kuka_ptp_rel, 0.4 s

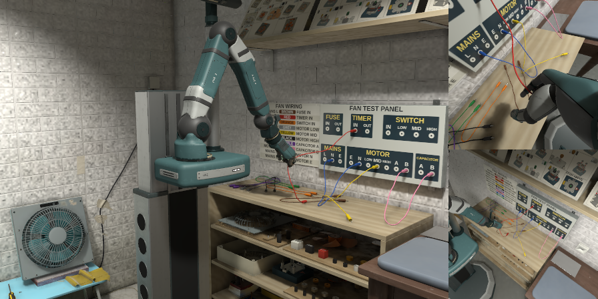R joints -85 15 140 -10 90, 64 457 176, -56 51 -65, 82 28 -49, 21, tips 15 22 124, 15 72 126, 7 44 74. Torso joints 660. Base. Camera 1190 -801 457, -76 63 -14, 64 77 -1

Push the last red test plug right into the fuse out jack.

PTP_REL {A1 0.78, A2 -1.48, A3 0.61, A4 0.80, A5 -0.39}
GRIP(20.8)
